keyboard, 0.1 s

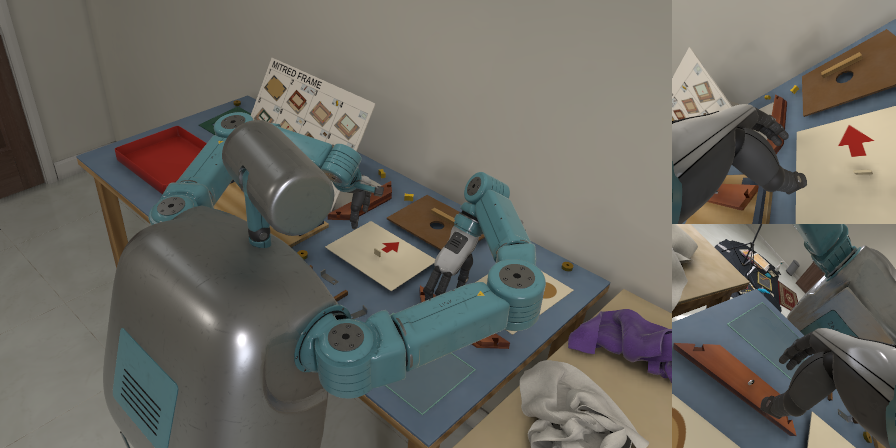R 237 899 1011, 0 100 0, -73 0 -68, 58, tips 15 10 124, 21 83 126, 4 83 125. L 59 891 1284, 0 100 0, -29 0 -96, 58, tips 15 -10 124, 21 -83 126, 4 -83 126. Base. Camera 973, 0 58 81, 100 0 0

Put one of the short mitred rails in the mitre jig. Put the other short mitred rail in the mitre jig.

B 3 -6 0.0
